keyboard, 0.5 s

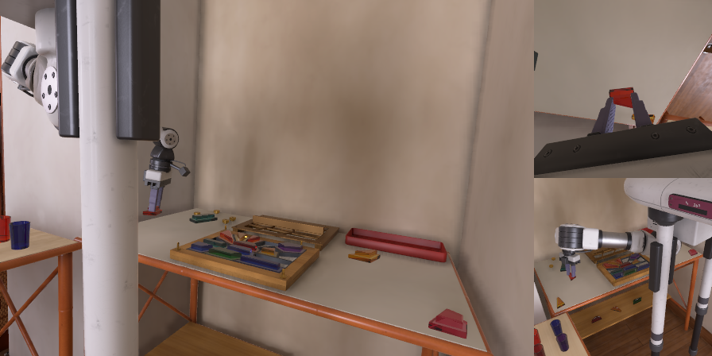R -351 206 948, -13 99 0, 2 1 -100, 28. Base. Camera 297, 1 10 100, 100 -6 0

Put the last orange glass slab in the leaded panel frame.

> d109 s45 q39 x28
